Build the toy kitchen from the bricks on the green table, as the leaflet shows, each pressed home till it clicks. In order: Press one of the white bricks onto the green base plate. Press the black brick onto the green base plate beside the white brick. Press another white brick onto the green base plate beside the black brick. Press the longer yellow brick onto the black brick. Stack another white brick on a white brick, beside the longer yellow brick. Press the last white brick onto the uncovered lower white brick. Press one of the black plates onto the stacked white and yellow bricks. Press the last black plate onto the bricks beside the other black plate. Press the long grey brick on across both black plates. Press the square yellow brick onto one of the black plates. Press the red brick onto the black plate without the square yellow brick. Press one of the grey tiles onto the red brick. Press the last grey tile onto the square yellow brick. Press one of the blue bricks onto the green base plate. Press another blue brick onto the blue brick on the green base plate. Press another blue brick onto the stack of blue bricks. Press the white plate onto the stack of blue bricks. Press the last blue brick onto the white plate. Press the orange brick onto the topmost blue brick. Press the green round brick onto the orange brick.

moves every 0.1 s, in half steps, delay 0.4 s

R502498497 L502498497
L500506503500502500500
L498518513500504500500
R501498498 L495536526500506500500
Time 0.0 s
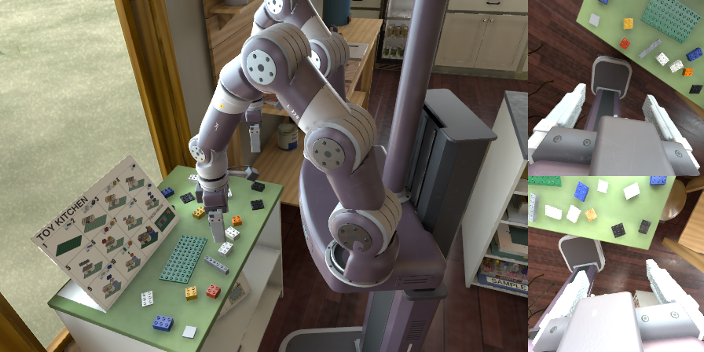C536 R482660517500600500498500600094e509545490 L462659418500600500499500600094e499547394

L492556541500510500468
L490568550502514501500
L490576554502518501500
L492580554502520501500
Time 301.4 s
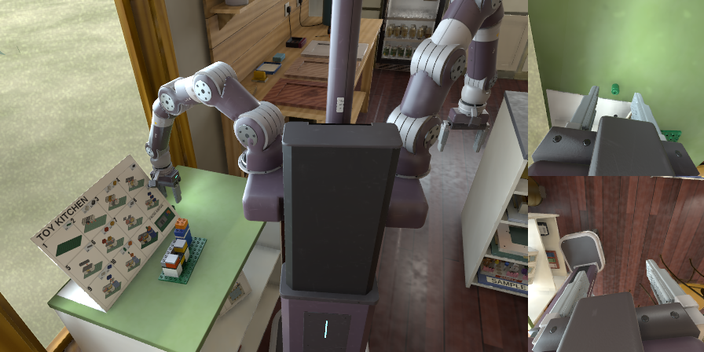C536 R641660492501600500599499488094e612544471 L398724520501600499593499464048e430609499

hold
hold
L508478503
L513454510
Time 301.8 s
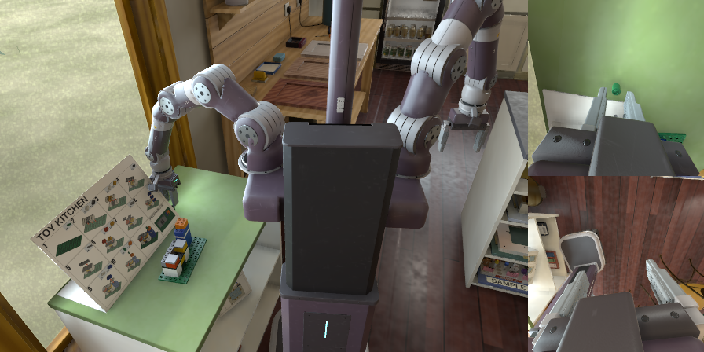C536 R641660492501600500599500488094e612544471 L397725520501600500593499464030e429610498

L511434508
L506422505500500500540
L498438493498500499540
L489464484498500499540
L488484489500500500524
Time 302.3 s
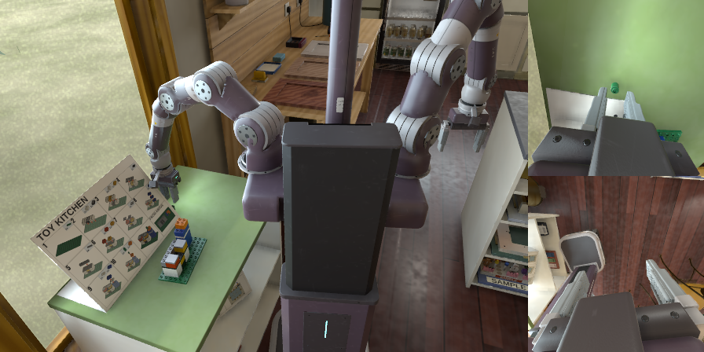C536 R641660492501600500599499488094e612544471 L399721521500600500593500464030e431605499

hold
hold
hold
L507512508
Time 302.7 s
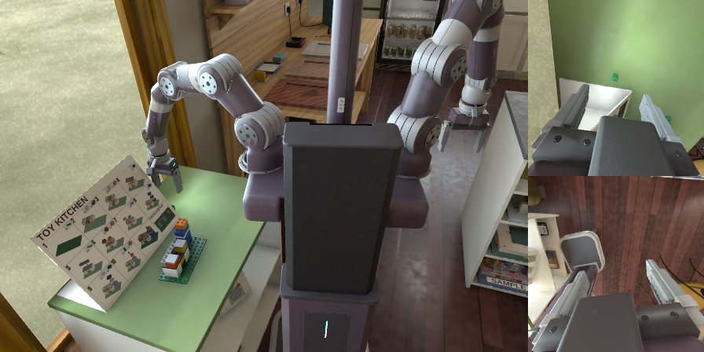C536 R641660492500600500599500488094e612544471 L398708520500600500593500464094e432594497

L512528514
L508554509
L499572502500500500460
L494564491500500500460
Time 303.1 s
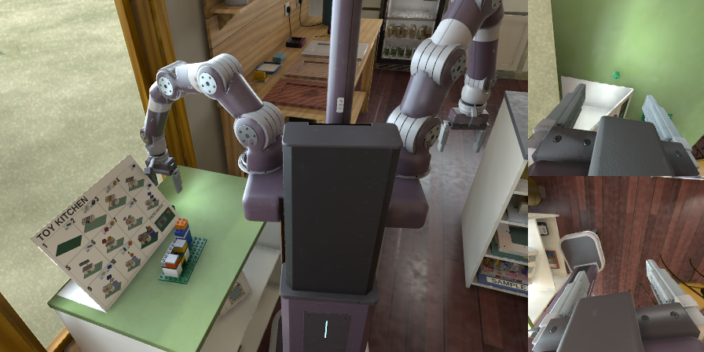C536 R641660492501600500599499488094e612544471 L397708520500600500593500464094e432595497

L492544484502500501460
L494520488502500501469
L499504494
hold
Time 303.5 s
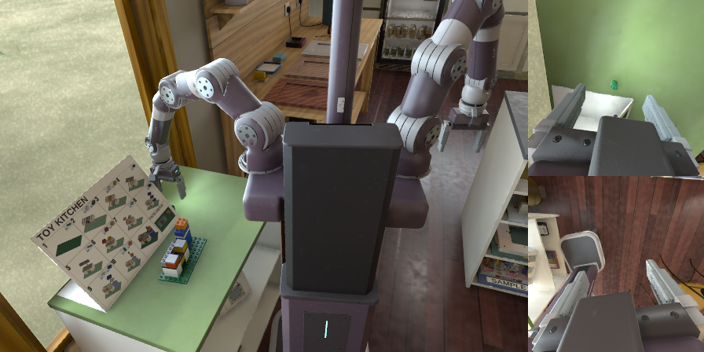C536 R641660492500600500599500488094e612544471 L398719522501600499593499464092e431604499

hold
hold
hold
L508480503
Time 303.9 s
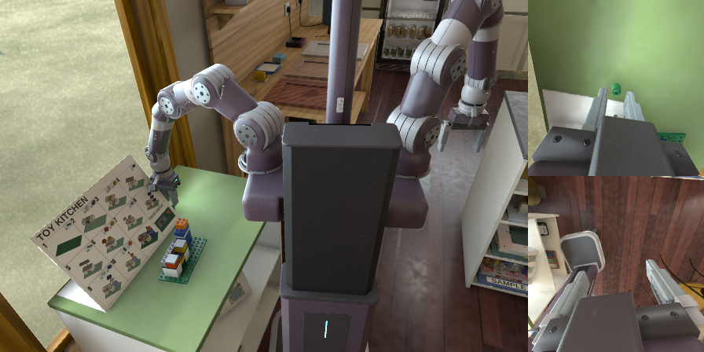C536 R641660492501600500599499488094e612544471 L397725519501600499593499464030e429610499

L511458508
L512436507e519450494
Re500498500 L509426502500500500540e520440490
L498438493500500500540
L488460486500500497540
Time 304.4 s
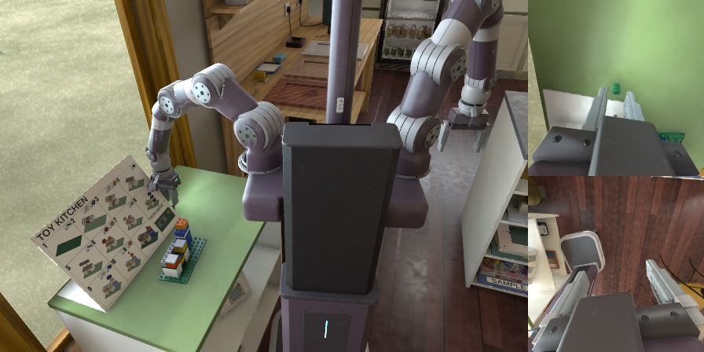C536 R641660492501600500599499488094e612544471 L398722520500600500593500464030e430605499

L490480490500500497528
L495494496
hold
hold
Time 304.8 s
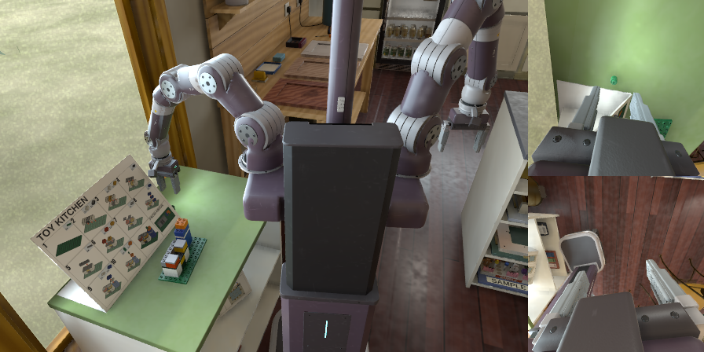C536 R641660492500600500599500488094e612544471 L399710521499600500593500464066e433596497

hold
hold
L506510509
L508528516500502503500
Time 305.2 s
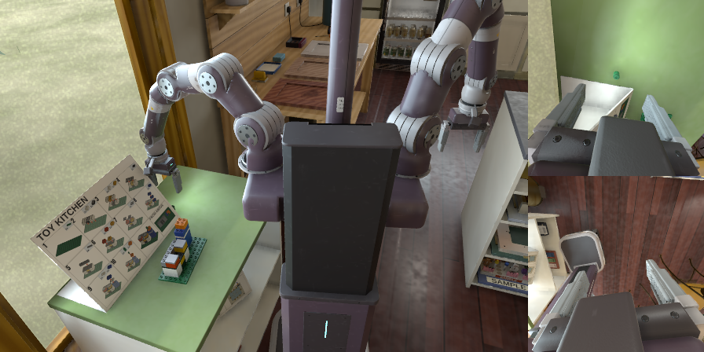C536 R641660492501600500599499488094e612544471 L397708519501600500593499464094e432595496

L503554510
L498572499500500500460
L496566489500500500460
L495546484502500501460
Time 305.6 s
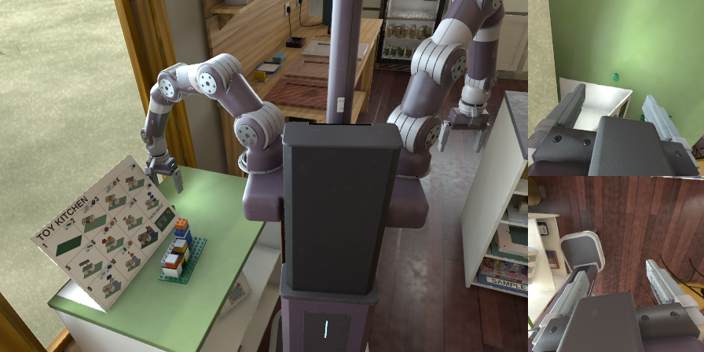C536 R641660492501600500599500488094e612544471 L398711521500600500593500464094e433598498

L497522488502500501476
hold
hold
hold
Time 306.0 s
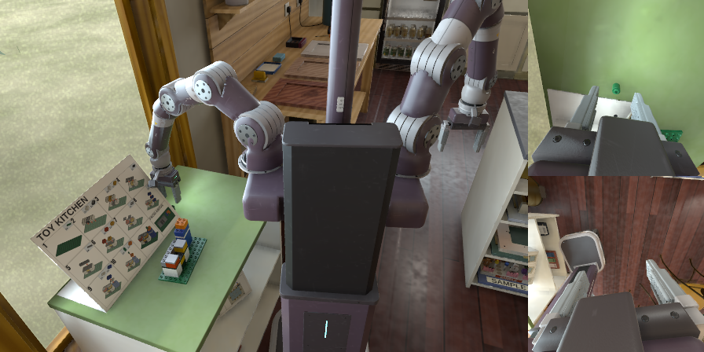C536 R641660492501600500599499488094e612544471 L397724520500600499593500464036e430609498

L504478505
L507454510
L508434509
L506424505500500500540
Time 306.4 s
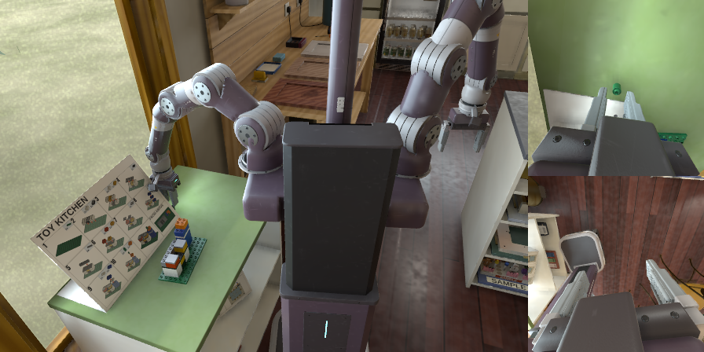C536 R641660492501600500599500488094e612544471 L397725519500600500593500464030e430610498

L499438494500500500540
L494464485498500499540
L495484486500500497525
L498494493
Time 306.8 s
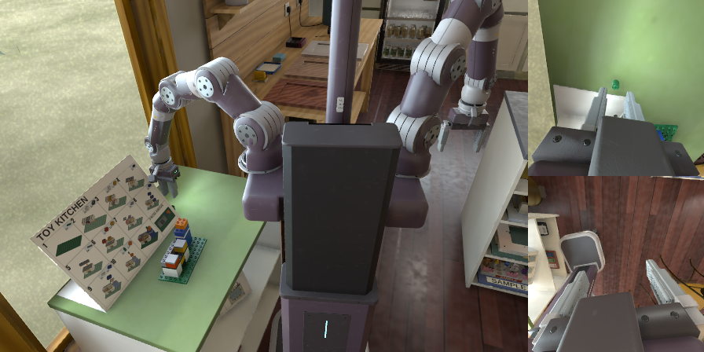C536 R641660492501600500599499488094e612544471 L398712522499600500593501464039e432599498

L498498499500500500500
hold
hold
hold
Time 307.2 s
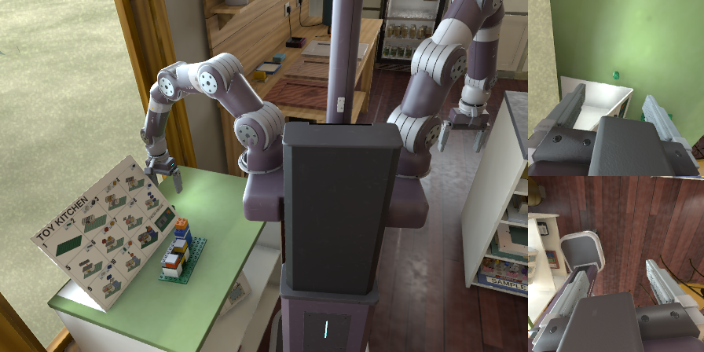C536 R641660492501600500599499488094e612544471 L397708519500600500593500464094e432595496

L508510506
L512528511
L506554509
L497572500500500500460
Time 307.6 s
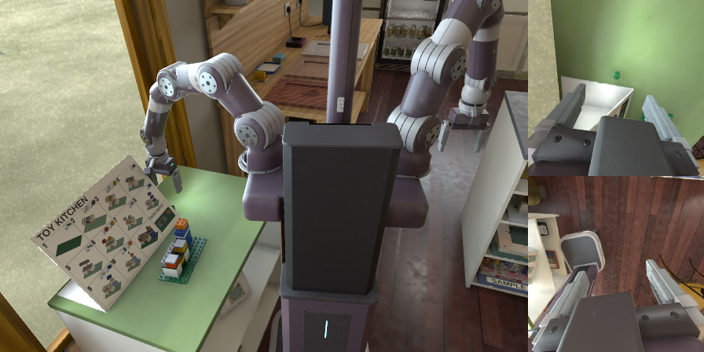C536 R641660492501600500599499488094e612544471 L397708520500600500593500464094e432595496

L494564491502500501460
L494544485502500501460
L497522488502500501472
hold
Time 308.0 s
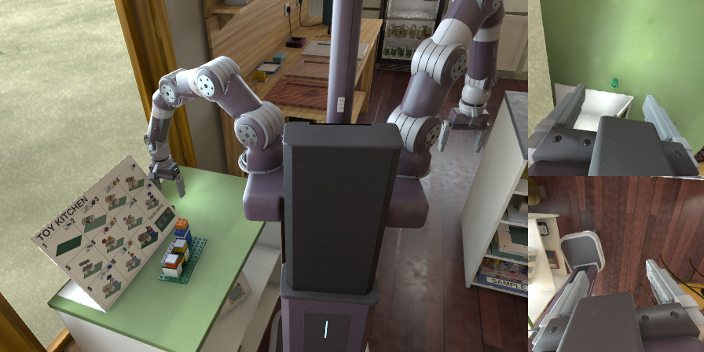C536 R641660492500600500599500488094e612544471 L398719521501600499593499464088e431605499

hold
hold
hold
hold
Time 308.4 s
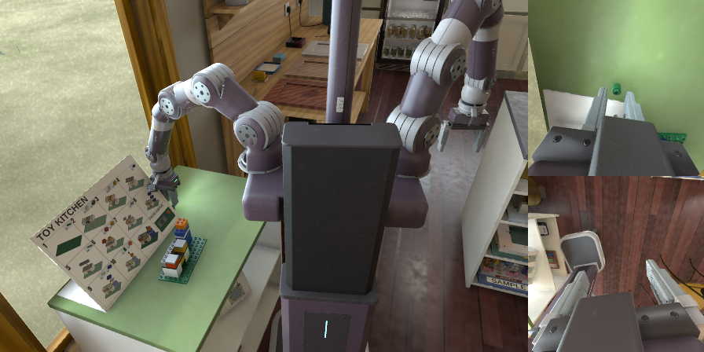C536 R641660492501600500599499488094e612544471 L397725519500600500593500464030e430610498

L506478505
L513454510498500499500
L513434510
L508424503500500500540
L496438495500500500540
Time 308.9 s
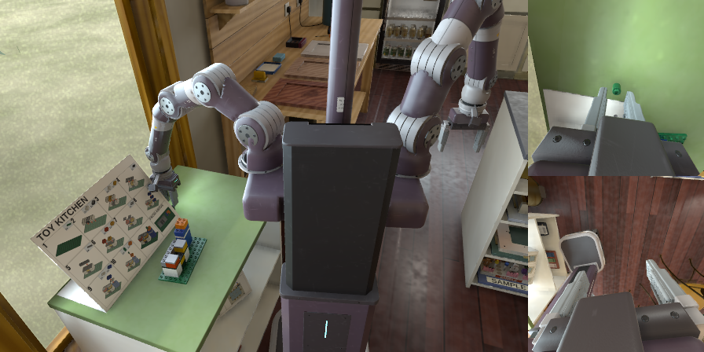C536 R641660492501600500599499488094e612544471 L397725519500600500593500464030e430610498

L488462486500500500540
L488484489500500500524
hold
hold
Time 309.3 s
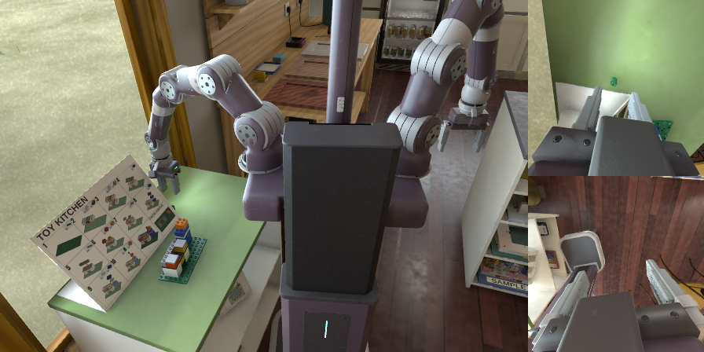C536 R641660492501600500599499488094e612544471 L399711521499600500593500464060e433598498

L501498498
hold
hold
L507510508
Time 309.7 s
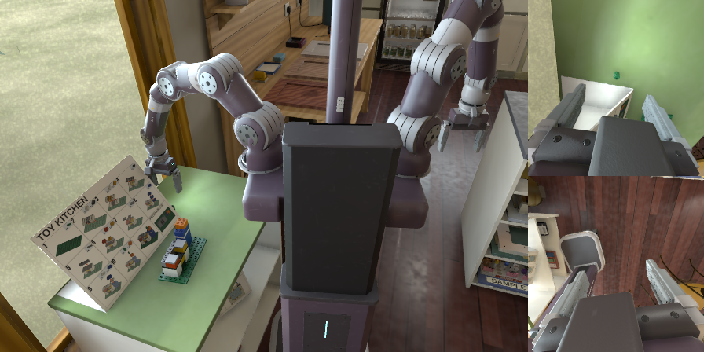C536 R641660492501600500599499488094e612544471 L397708520500600500593500464094e432595497

L511528516501500498500
L504554508
L498572496500500500460
L496566489500500500460
L495546486502500501460
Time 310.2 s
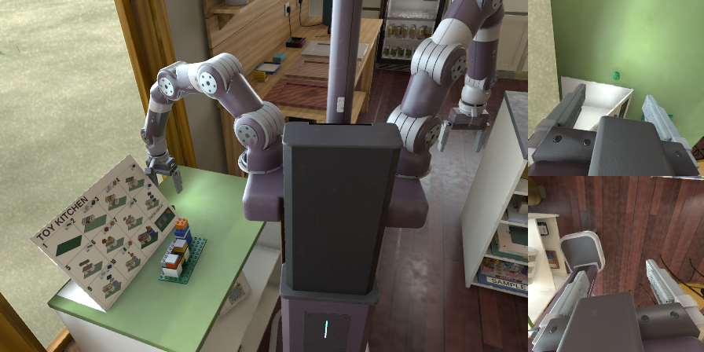C536 R641660492501600500599500488094e612544471 L398709520500600500593500464094e433595497

L497522490502500501473
hold
hold
hold
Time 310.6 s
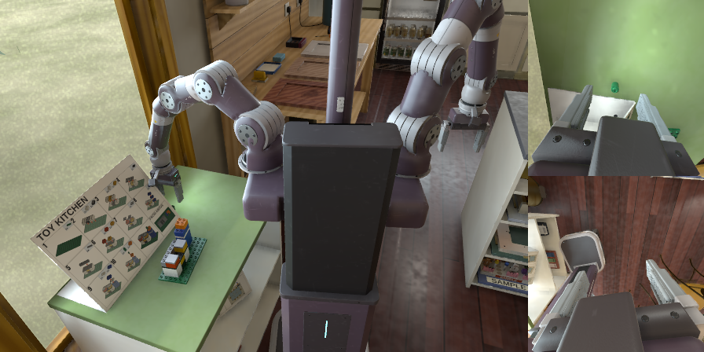C536 R641660492500600500599500488094e612544471 L398722521501600499593499464057e430607499

hold
hold
L508478503
L511456508
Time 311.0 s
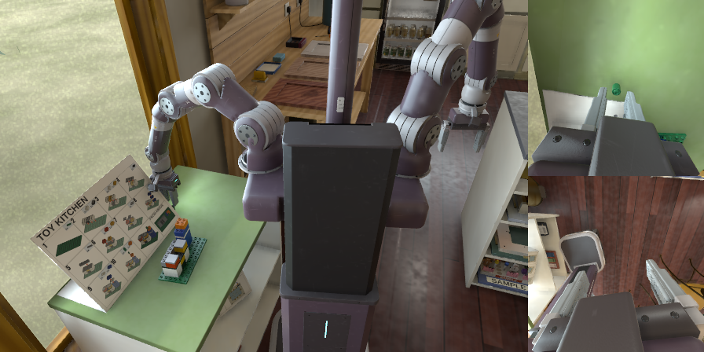C536 R641660492501600500599500488094e612544471 L397725520501600500593500464030e429610498

L511432508499500502500
L508422503500500500540
L496440495500500500540
L488464486500500497540
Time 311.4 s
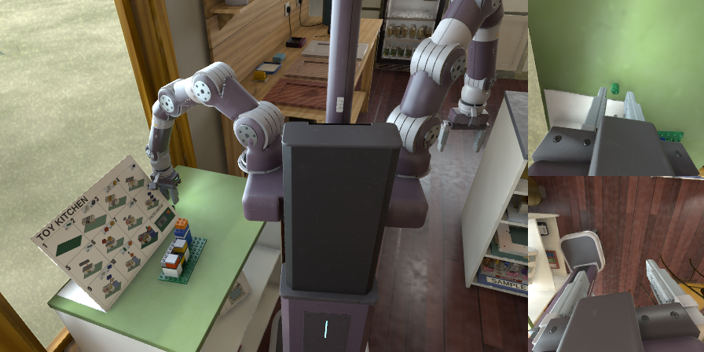C536 R641660492501600500599499488094e612544471 L398722520500600500593500464030e430608498

L488484489500500497524
hold
hold
hold
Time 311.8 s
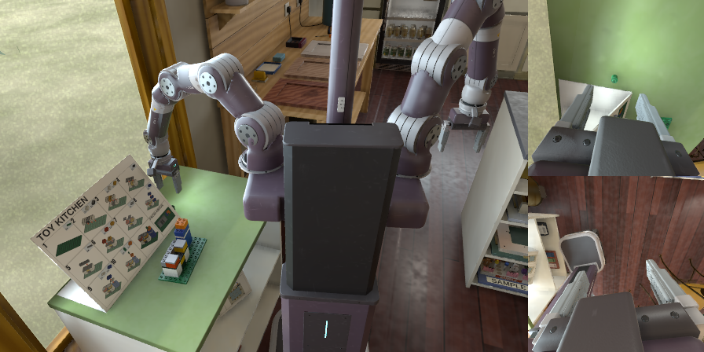C536 R641660492500600500599500488094e612544471 L398709520500600500593500464085e433596498

hold
hold
L507510508
L511528516
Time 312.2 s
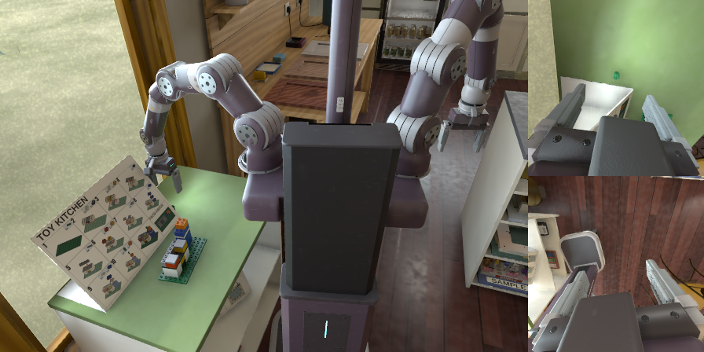C536 R641660492501600500599499488094e612544471 L397708520501600500593499464094e432595497

L507556510
L500574500500500503460
L494564491500500503460
L492542484502500501460
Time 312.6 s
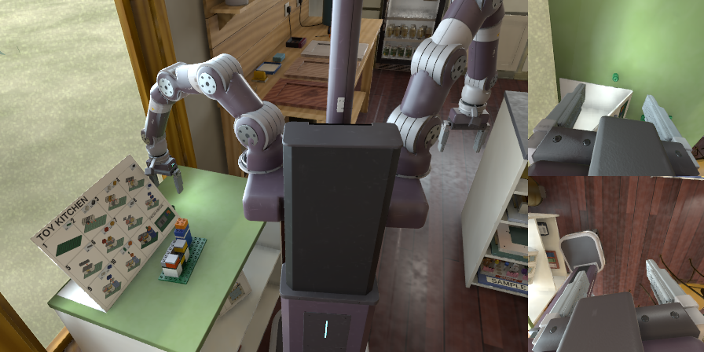C536 R641660492501600500599500488094e612544471 L398711521501600500593499464094e432597498

L495520486502500501466
hold
hold
hold
